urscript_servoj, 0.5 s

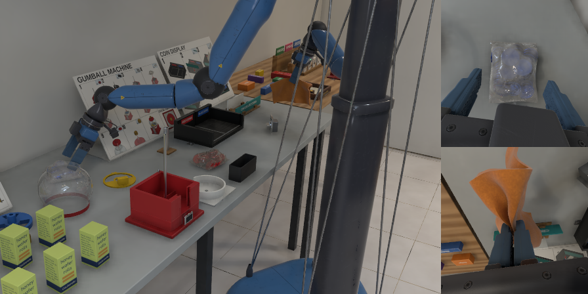R joints 11 4 111 14 -100 -42, 504 -243 947, 28 19 -94, -57 82 0, 8. L joints 57 19 66 -17 -56 33, 352 728 834, 6 54 -84, 99 -11 1, 94. Torso joints 752. Base. Camera -1124 1066 1508, 79 -47 -39, -50 -87 4
servoj([0.1948, 0.0743, 1.9301, 0.2502, -1.7489, -0.7259]) # right
rq_move(234) # right
servoj([0.9903, 0.3402, 1.1438, -0.2929, -0.9822, 0.5717]) # left
rq_move(0) # left
set_torso([0.752])
set_base([0.000, 0.000, 0.0000])

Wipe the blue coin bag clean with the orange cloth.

rq_move(243) # right
servoj([1.0108, 0.4436, 0.8808, -0.3187, -0.8224, 0.6075]) # left
